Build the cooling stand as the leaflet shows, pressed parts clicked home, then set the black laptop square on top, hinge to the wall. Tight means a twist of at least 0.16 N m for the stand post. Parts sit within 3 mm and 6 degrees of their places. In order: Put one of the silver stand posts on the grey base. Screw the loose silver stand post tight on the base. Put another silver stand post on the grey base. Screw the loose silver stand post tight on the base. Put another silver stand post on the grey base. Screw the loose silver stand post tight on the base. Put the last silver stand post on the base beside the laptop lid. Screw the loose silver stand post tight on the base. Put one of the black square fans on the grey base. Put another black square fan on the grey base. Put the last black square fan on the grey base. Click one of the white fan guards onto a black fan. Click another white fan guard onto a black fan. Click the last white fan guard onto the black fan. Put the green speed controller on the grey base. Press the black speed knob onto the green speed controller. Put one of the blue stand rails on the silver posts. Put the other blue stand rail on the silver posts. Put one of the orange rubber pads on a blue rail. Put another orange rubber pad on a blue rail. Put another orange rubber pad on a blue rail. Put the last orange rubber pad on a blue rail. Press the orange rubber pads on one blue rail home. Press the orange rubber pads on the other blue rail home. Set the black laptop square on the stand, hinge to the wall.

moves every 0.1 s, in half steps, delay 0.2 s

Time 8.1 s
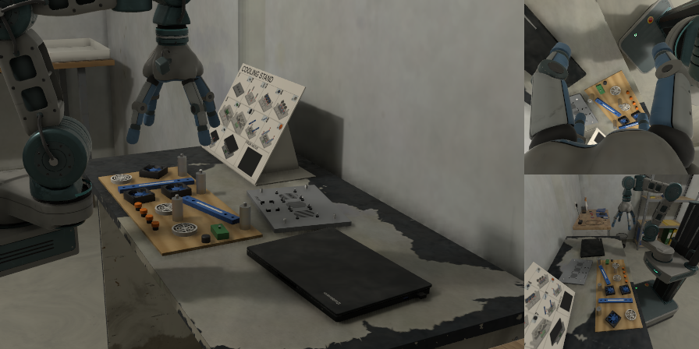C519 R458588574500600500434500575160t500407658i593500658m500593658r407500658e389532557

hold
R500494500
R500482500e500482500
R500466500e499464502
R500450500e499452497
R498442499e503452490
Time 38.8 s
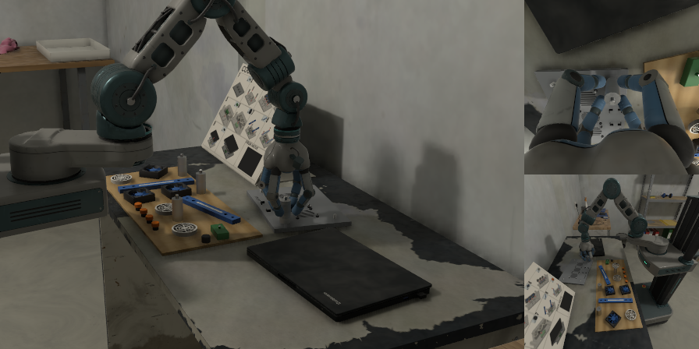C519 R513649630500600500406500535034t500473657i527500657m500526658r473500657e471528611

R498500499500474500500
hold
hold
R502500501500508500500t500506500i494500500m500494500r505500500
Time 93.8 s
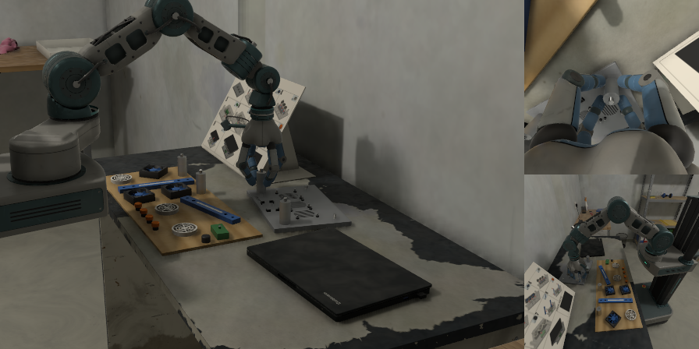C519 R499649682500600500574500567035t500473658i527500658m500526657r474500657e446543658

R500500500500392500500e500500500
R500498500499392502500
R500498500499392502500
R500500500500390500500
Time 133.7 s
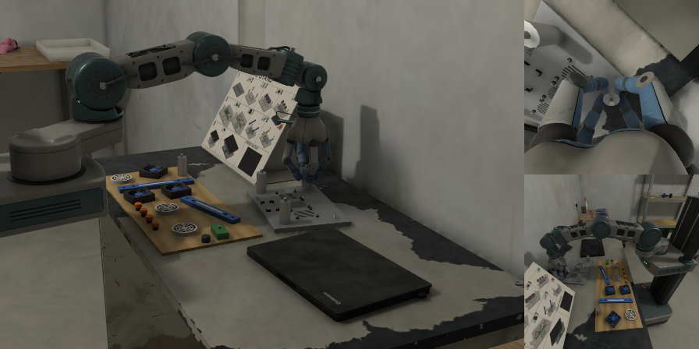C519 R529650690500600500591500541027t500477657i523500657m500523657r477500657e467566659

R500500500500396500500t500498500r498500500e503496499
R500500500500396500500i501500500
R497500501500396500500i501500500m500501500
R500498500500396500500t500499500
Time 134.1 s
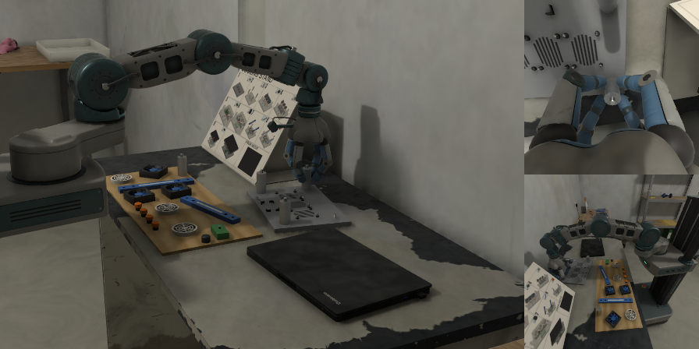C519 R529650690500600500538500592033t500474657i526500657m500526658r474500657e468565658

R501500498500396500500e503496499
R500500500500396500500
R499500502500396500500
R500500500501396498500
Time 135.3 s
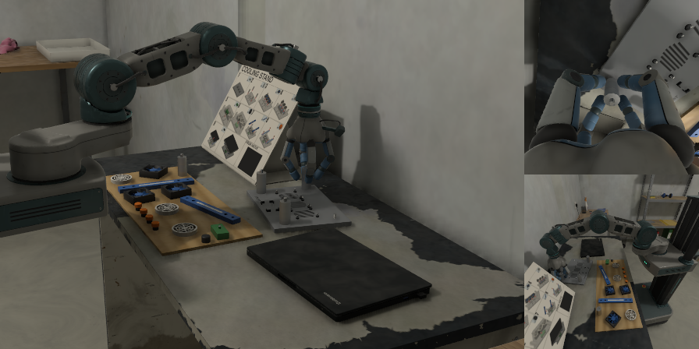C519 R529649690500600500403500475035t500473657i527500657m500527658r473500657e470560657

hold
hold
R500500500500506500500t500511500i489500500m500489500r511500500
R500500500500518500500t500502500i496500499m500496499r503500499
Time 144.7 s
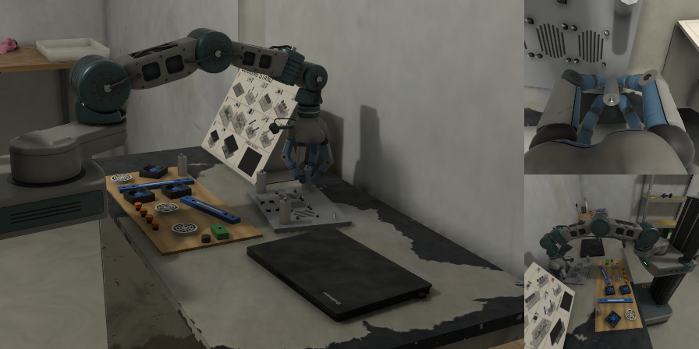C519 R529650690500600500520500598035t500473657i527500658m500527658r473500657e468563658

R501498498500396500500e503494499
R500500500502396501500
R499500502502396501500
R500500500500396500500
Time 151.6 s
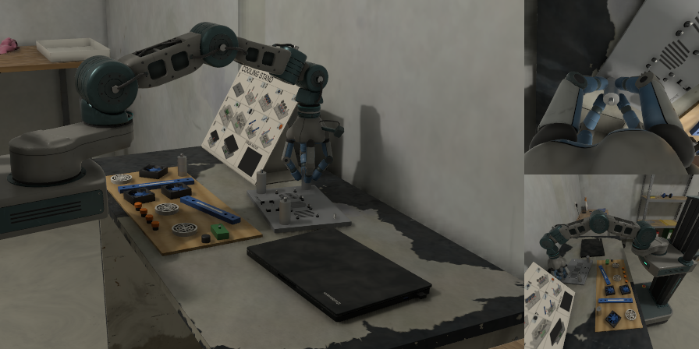C519 R529650690499600500400499507024t500479657i521500657m500522657r478500657e470560657

R500500500498586499500
R500498500500586500500t500511495i482500491e492510504
R500498500500584500500
R500498500500574500500
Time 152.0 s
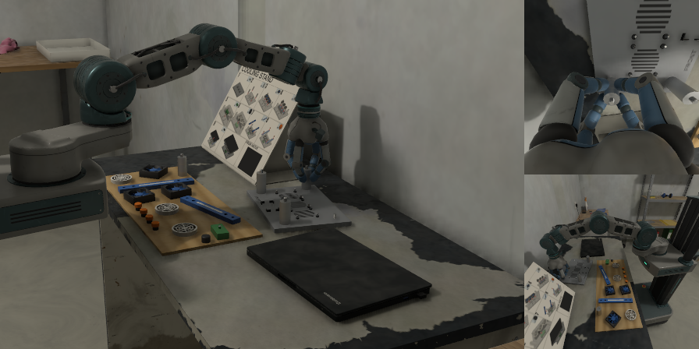C519 R529650690500600500423500564020t500481657i519500657m500520657r480500656e469562657

R500498500500566500500
R500498500500560500500
R500498500498560499500
R500498500500560500500
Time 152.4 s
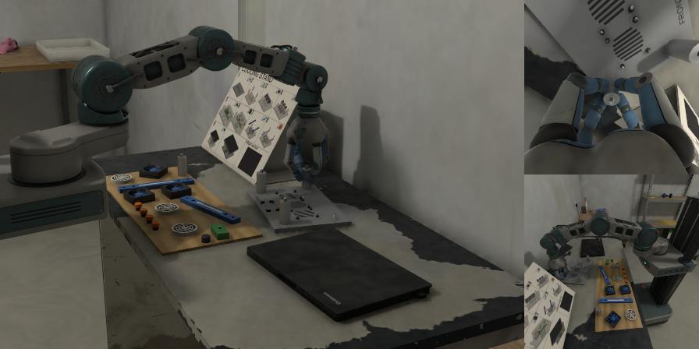C519 R529650690500600500465499594020t500481657i519500657m500520657r480500656e469563658

R500498500500560500500
R500498500500558500500
R500498500500558500500e495510503
R500498500500558500500
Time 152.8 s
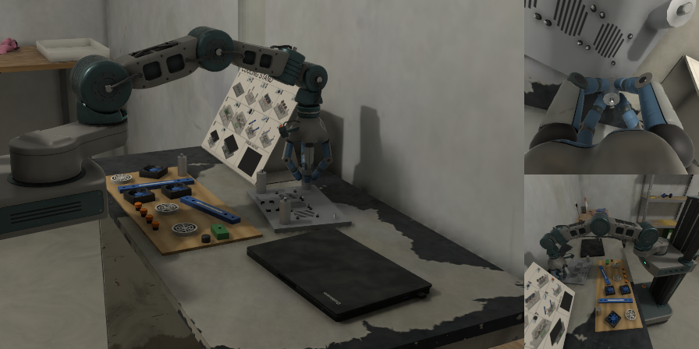C519 R529650690500600500508500600020t500480657i519500657m500520657r480500656e468563658

R500498500500560500500
R500498500500560500500
R500498500500560500500
R500498500500558500500
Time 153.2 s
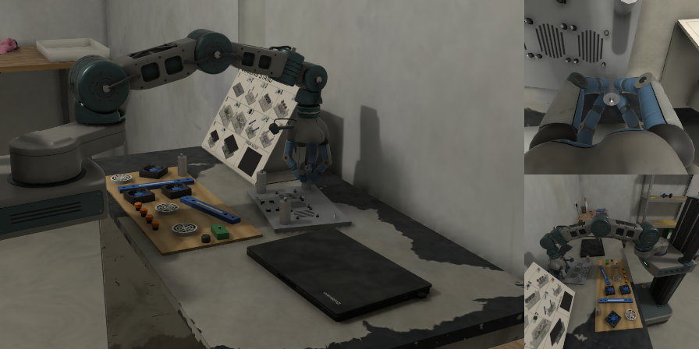C519 R529650690500600500548500587020t500481657i519500657m500520657r480500656e467564658

R500498500499558502500
R500498500499558502500
R500498500500560500500e495510503
R498498499500560500500
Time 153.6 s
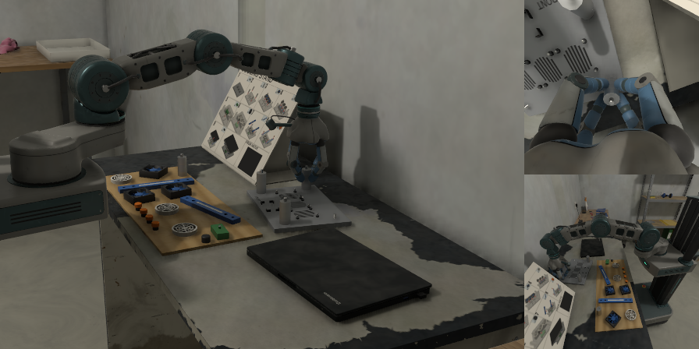C519 R529650690499600500580501559020t500480657i519500657m500520657r480500656e468565658

R498498499500560500500
R501498498500558500500
R501498498500554500500
R500498500500536500500
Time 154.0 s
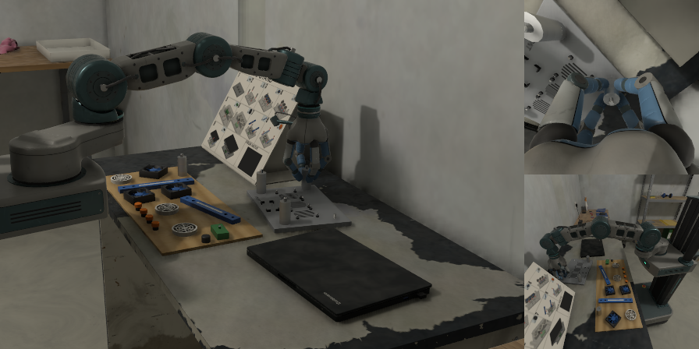C519 R529650690500600500598500520020t500481657i519500657m500520657r480500656e467566659

hold
hold
hold
hold
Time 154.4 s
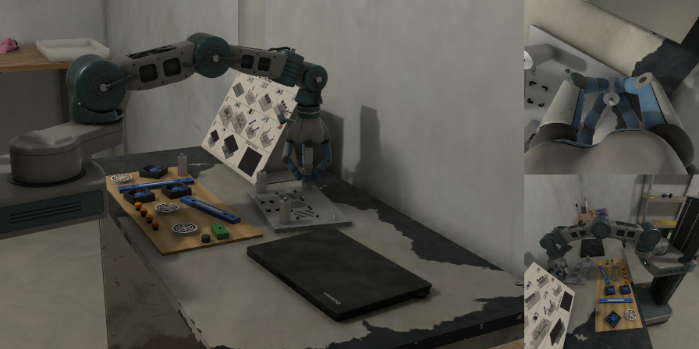C519 R529650690500600500600500499020t500480657i519500657m500520657r480500656e467566659

hold
R498496499
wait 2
R498496499500494500500t500509496i487500493m500486493r512500494
R498496499500482500500t500503499i495500498m500495498r504500498
R498496499500448500500t500499500i501500500m500501500r499500500
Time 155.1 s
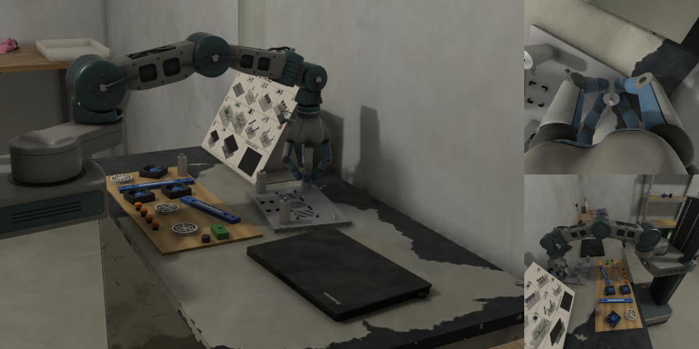C519 R529650690500600500600500501020t500480657i519500657m500520657r480500656e466566659

R500496500499414502500t500497500i503500500m500503500r497500500e503502499
R500498500500398500500t500495500i505500500m500505500r495500500
R500500500500394500500
R498500499500392500500t500497500i504500500r498500500
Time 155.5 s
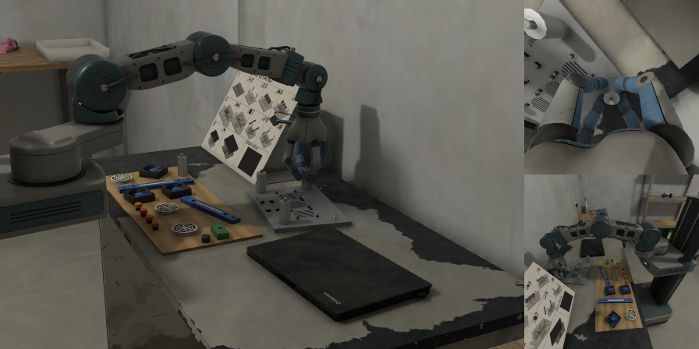C519 R529649690500600500586500551027t500477657i523500657m500523657r477500657e467566659

R501498498500392500500t500498500m500502500r499500500
R500500500500394500500r499500500e503494499
R500500500500394500500t500499500i501500500
R500500500500394500500r499500501
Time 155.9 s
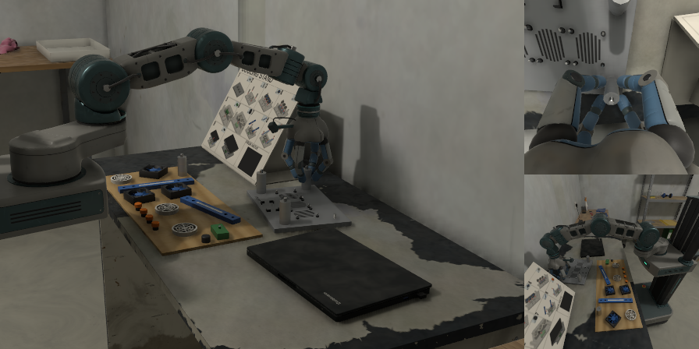C519 R529649690500600500526500597033t500474657i526500657m500526657r474500657e468563658

R500498500500392500500e503492499
R501500498500392500500
R500500500500394500500
R500500500500394500500e503494499
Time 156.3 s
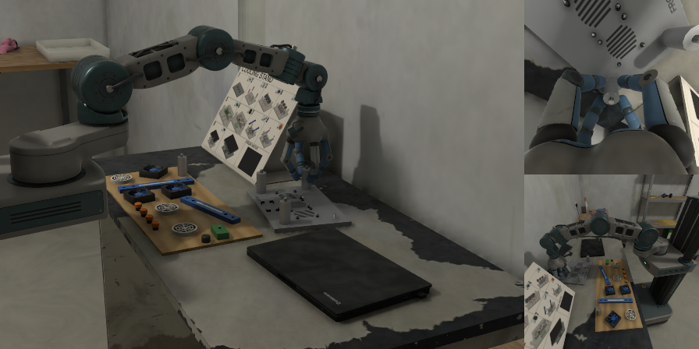C519 R529649690499600500451500587034t500473657i527500657m500526657r473500658e469562658

R500498500500394500500
R499498502502392501500
R500498500502400501500
R501500498500436500500
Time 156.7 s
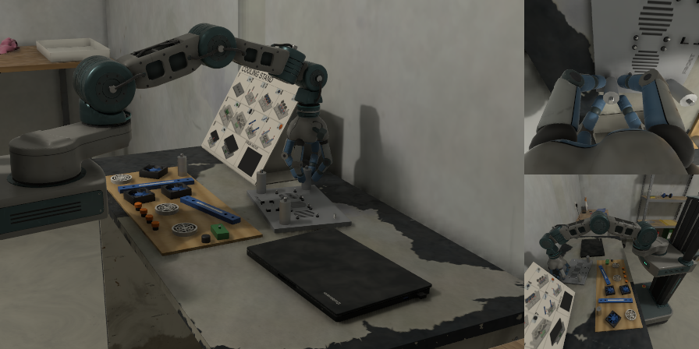C519 R529649690499600500404500528034t500473657i527500657m500527657r473500658e470560657

R500500500
R500500500500496500500
hold
hold
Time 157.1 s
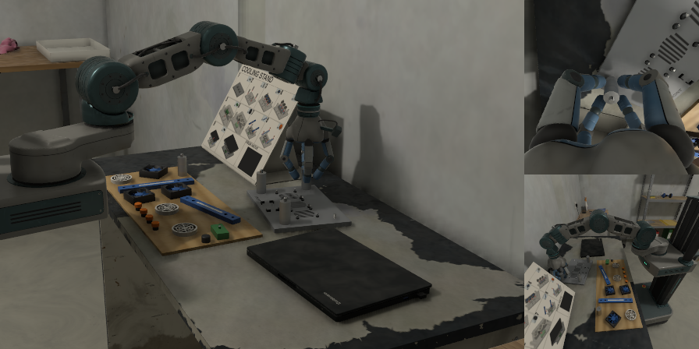C519 R529649690499600500400499500034t500473657i527500657m500527657r473500658e470560657

hold
hold
R500502500
hold
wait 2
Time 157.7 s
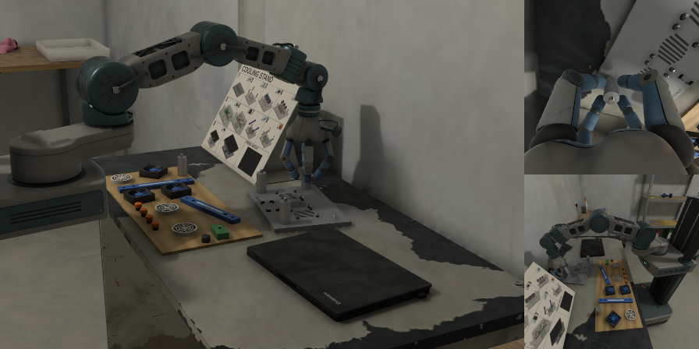C519 R529649690499600500400499500034t500473657i527500657m500527657r473500658e470560657

R500500500500506500500t500511500i489500500m500489500r511500500
R500500500500514500500t500503499i495500498m500496498r505500498
R500500500500532500500t500503500i496500500m500497500r505500500e493504502
R498500499500550500500t500502499i498500499m500498499r503500499
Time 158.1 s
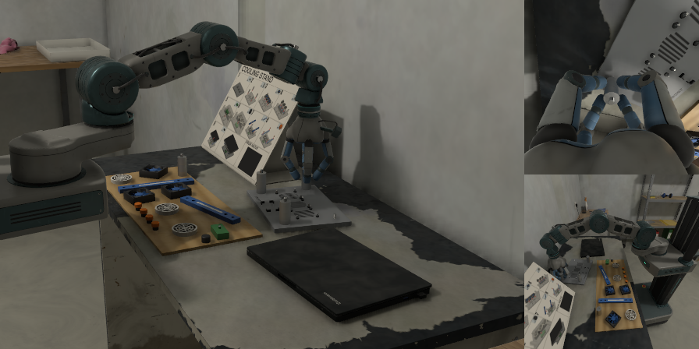C519 R529650690499600500400499504024t500479658i521500658m500521657r479500658e470560657

R499498502500560500500t500507498i491500497m500491497r510500496
R500500500500562500500t500511495i484500493m500484493r517500492
R500500500500560500500t500513494i482500491m500482491r519500490
R500500500498560499500m500483492r518500491
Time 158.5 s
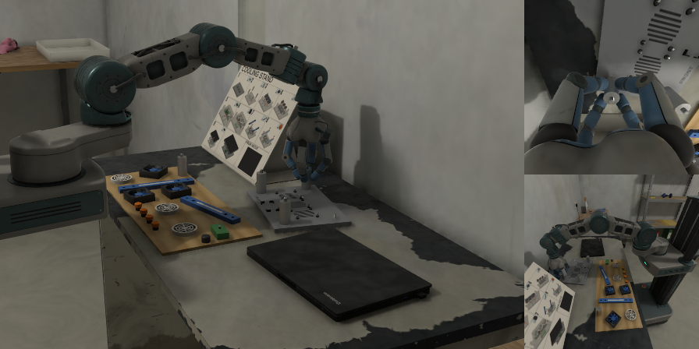C519 R529650690499600500410499543021t500480657i520500657m500520656r480500657e470561657

R500498500498560499500m500484492
R500498500500562500500e495506503
R500498500500562500500
R498498499500560500500
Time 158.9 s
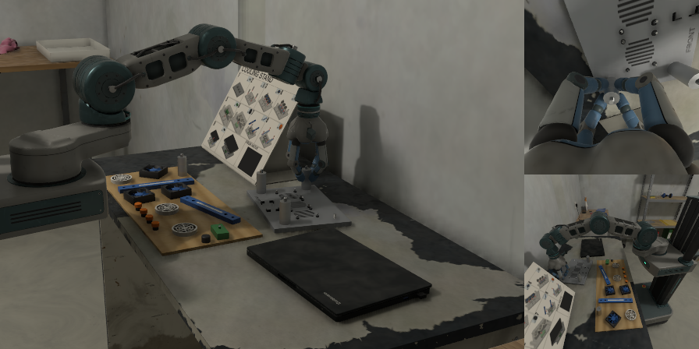C519 R529650690500600500437500577020t500480657i520500657m500519656r481500657e469562658

R498498499500560500500
R498498499500560500500
R498498499500560500500e499508504
R498498499500560500500
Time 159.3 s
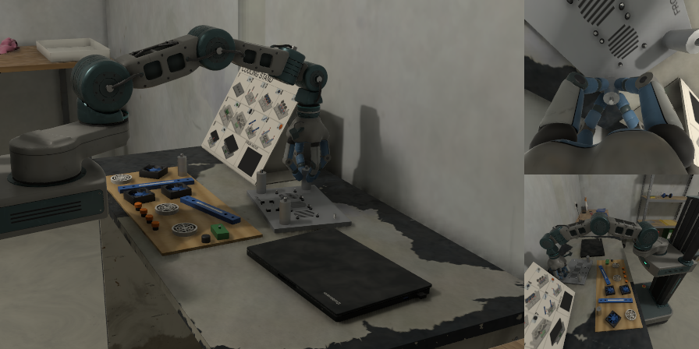C519 R529650690500600500476500597020t500480657i520500657m500519656r481500657e468562658

R498498499500562500500
R498498499499562502500
R498498499499560502500
R498498499500558500500
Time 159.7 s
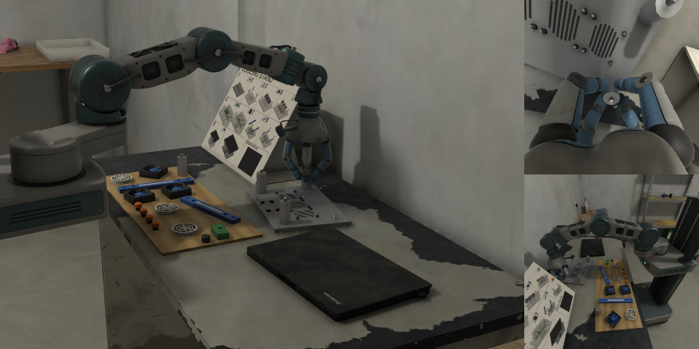C519 R529650690500600500519500598020t500480657i520500657m500519656r481500657e468563658

R500498500500498500500
hold
hold
hold
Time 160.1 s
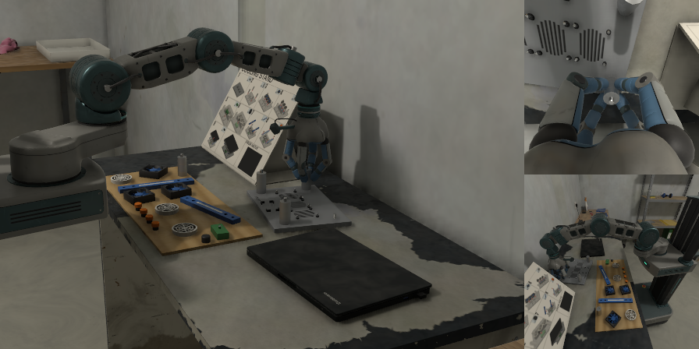C519 R529650690499600500529500596020t500480657i520500657m500519656r481500657e468564658

hold
Rt500510495i484500492m500486493r516500492
Rt500505498i493500497m500493497r507500497
Rt500499500i501500500m500501500r499500500
Rt500497500i503500500m500503500r497500500
Rt500496500i504500500m500504500r496500500
Rt500487500i513500500m500513500r486500500
hold
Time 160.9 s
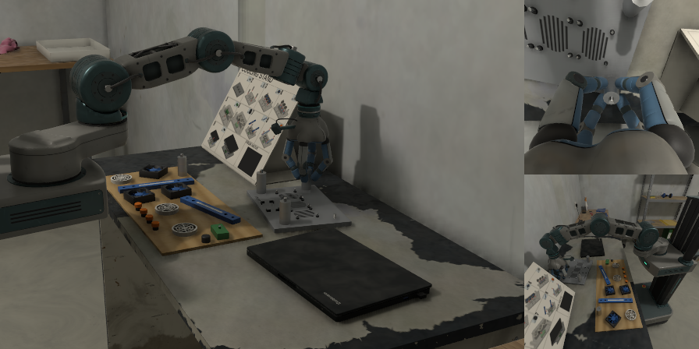C519 R529649690499600500529500596026t500477657i522500657m500522657r477500657e468563658

Rr491500500
hold
hold
Rm500501501
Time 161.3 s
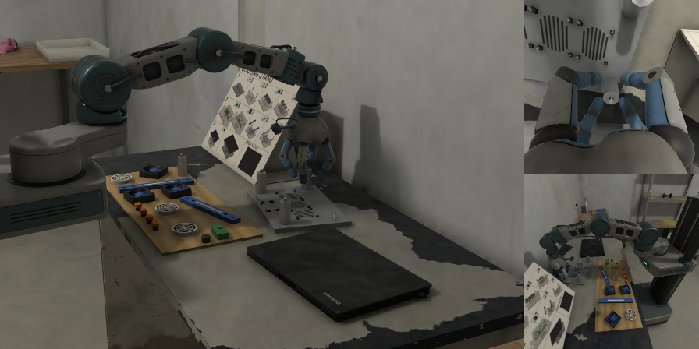C519 R529649690499600500528500596050t500465657i534500657m500534657r466500658e468563658

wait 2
R498486499
R498462499
R490430497500498500500
R475406492500494500500
R440420489500488500500e437424501
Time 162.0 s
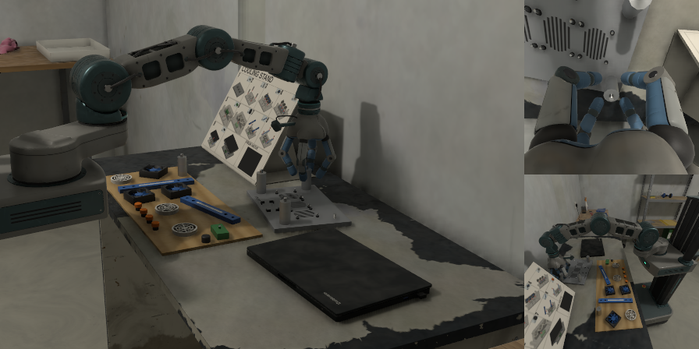C519 R529644690500600500528500596050t500465657i534500657m500535658r466500658e467558658

R403460488500480500500e411420503
R379492505497472501500e401432512
R374504525497470501500
R379508543497470501500
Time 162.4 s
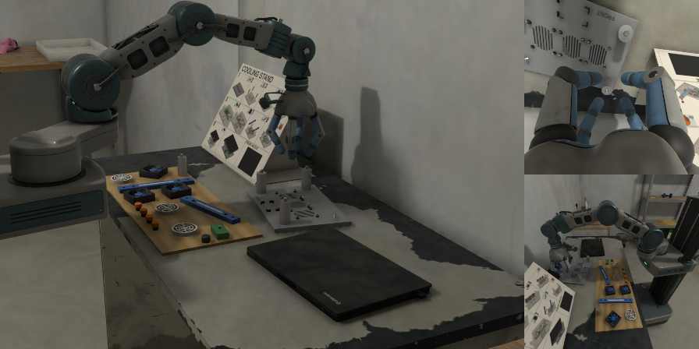C519 R514632688500600501518499598050t500465657i534500657m500535658r466500658e450542658

R380508552499470502500
R383506557500470500500
R384506559500470500500
R384506559497470501500
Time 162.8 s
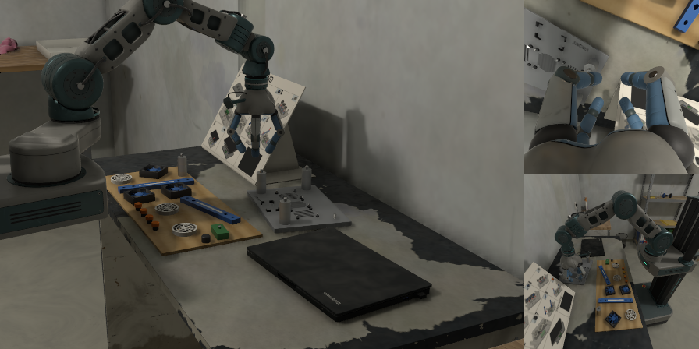C519 R489633697500600501496499600050t500465657i534500657m500535658r466500658e433535663

R385506557497470501500
R387506558500470500500e429494525
R389506557500470500500
R400506548500474500500
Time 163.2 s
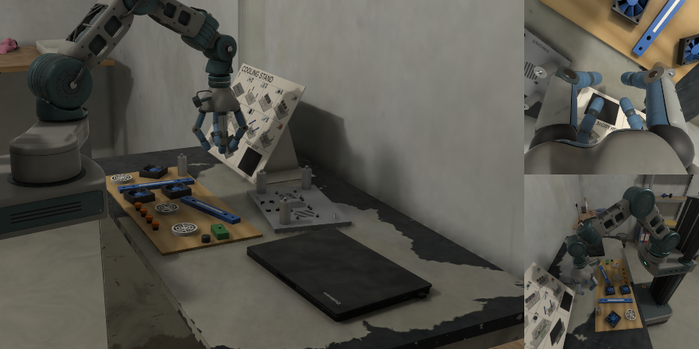C519 R465634710500600500475500597050t500465657i534500657m500535658r466500658e418532668

R420506539500478500500
R445504528499486502500
R465502518499490502500
R482500509
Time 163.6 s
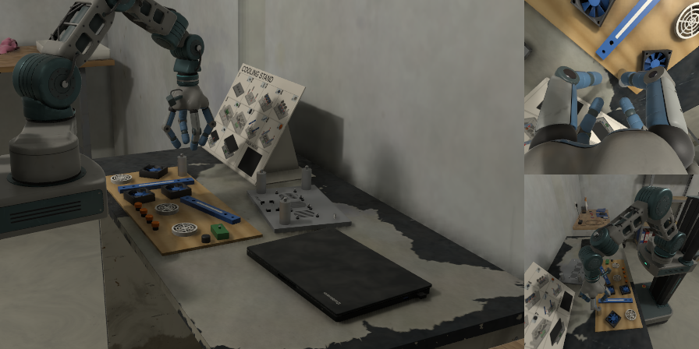C519 R446636719500600500458500591050t500465657i534500657m500535658r466500658e408531672

hold
hold
hold
hold
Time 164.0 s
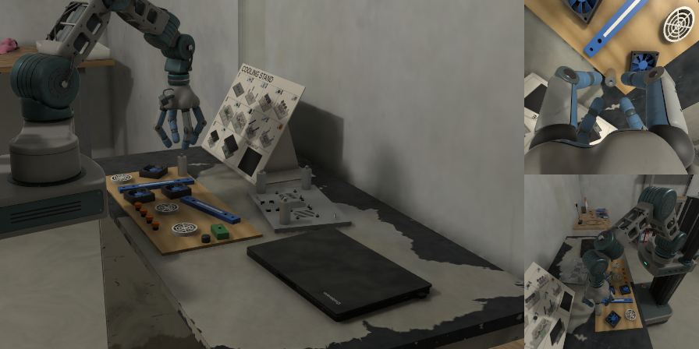C519 R442636721500600500455500589050t500465657i534500657m500535658r466500658e407531672

hold
R503510499
R504524499
R504542499
R506554502503502499500
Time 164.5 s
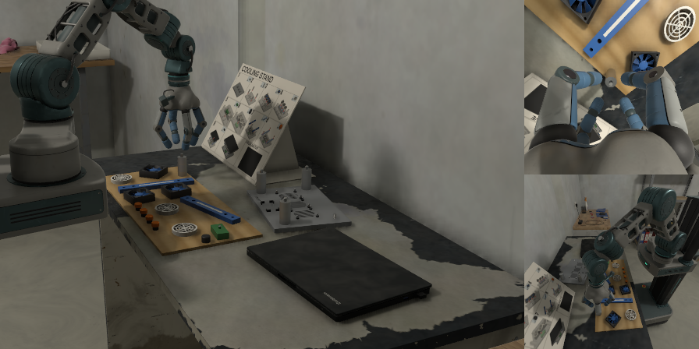C519 R443638721500600500455500589050t500465657i534500657m500535658r466500658e408532673

R504558501
R502550501
R500534500
R501520498
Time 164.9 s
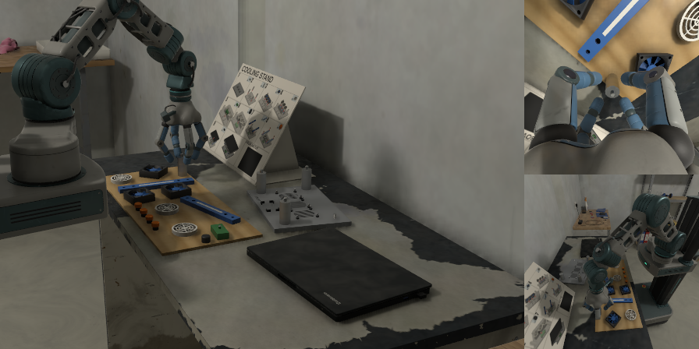C519 R443649721500600500456500590050t500465657i534500657m500535658r466500658e411537676

R501510498
hold
hold
hold
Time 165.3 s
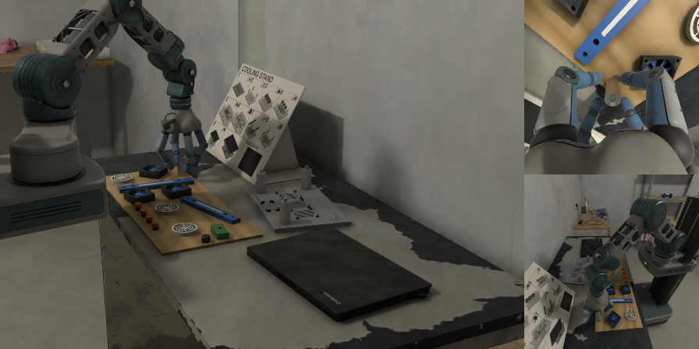C519 R444652721500600501456500590050t500465657i534500657m500535658r466500658e412539677

Rt500511500i489500500m500487500r512500500
hold
Rt500512500i489500500m500487499r513500499
Rt500512500i488500500r511500499
Rt500505500i495500500m500494500r505500500
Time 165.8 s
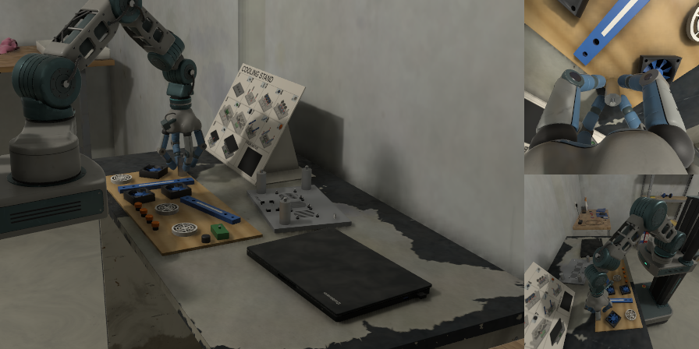C519 R444652721500600501456499590028t500476657i525500657m500523658r477500658e412538677

Rt500499500i501500500m500499500r501500500
Rt500504497i493500496m500492496r506500497
Rt500509495i486500492m500486492r513500493
hold
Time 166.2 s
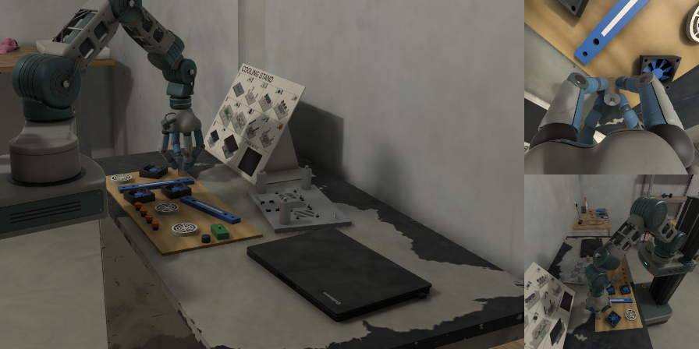C519 R444652721500600501456499590023t500479658i522500658m500521658r480500658e412538677

Ri487500494m500488494
hold
Rt500508497
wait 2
R500474500
